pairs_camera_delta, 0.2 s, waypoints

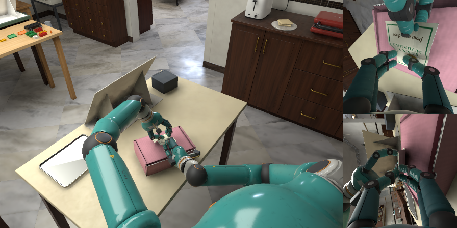R -15 126 1062, -42 -35 84, 10 90 43, 0, tips 0 -8 145, 12 5 146, -12 4 146. L -30 91 1123, 44 54 71, -79 62 2, 11, tips 0 15 146, 12 -14 147, -12 -13 147. Base. Camera 897, 1 -77 -64

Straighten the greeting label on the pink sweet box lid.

R: position x=+0 y=-1 z=+0 grip=+1 thumb thumb_x=+0 thumb_y=+8 thumb_z=-4 index index_x=+0 index_y=-6 index_z=-3 middle middle_x=+0 middle_y=-8 middle_z=-4 | L: position x=+1 y=+11 z=+10 rotation rx=+0.2 ry=-0.1 rz=+0.0 grip=+1 thumb thumb_x=+0 thumb_y=+0 thumb_z=+0 index index_x=+0 index_y=+0 index_z=+0 middle middle_x=+0 middle_y=+0 middle_z=+0 | base forward=+0 left=+0 turn_left=+0.0
